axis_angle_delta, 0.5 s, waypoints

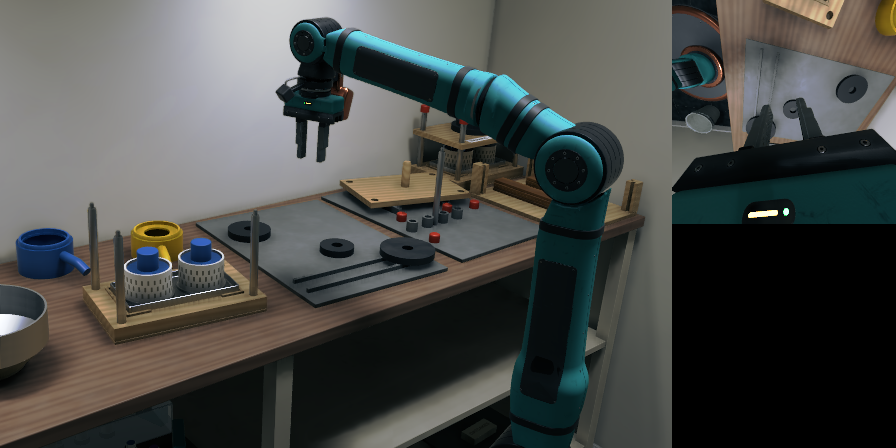R 516 284 274, 0 1 -100, 78 63 0, 34. Base. Camera -971 903 749, 85 -39 -36, -40 -92 6

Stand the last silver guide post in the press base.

position: 8.1 -17.9 1.0; rotation: -0.83 -0.55 0.00 0.5
base: 0.0 0.0 0.0
